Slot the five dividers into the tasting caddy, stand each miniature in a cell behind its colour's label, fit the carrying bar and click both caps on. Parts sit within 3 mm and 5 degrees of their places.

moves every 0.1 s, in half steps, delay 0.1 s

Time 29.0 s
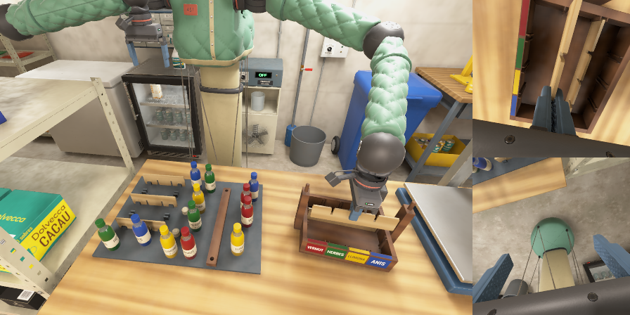C538 R423563465500600500402500518110e301529489 L578632347505600499526500597003e621543463

L499526504
L497516505
L495516505499500502500
L497520503501500506500
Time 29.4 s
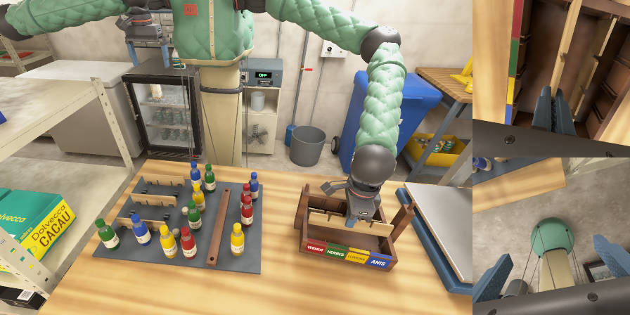C538 R423563465500600500402500518110e301529489 L577637347505600498526500597003e620545462

L500524502502500508500
L500530502501500506500
L499534502501500504500
L499534502
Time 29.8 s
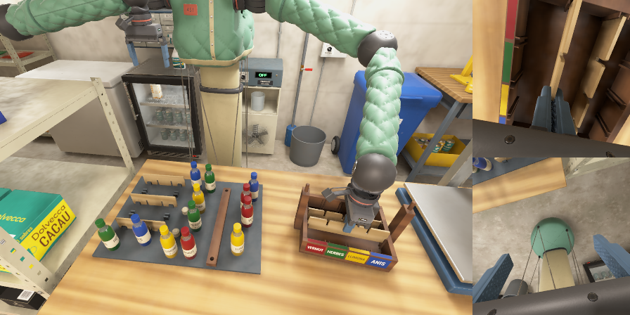C538 R423563465500600500402500518110e301529489 L578645347500600500526500597003e618549462

L500526502
L499510502
hold
L499496502
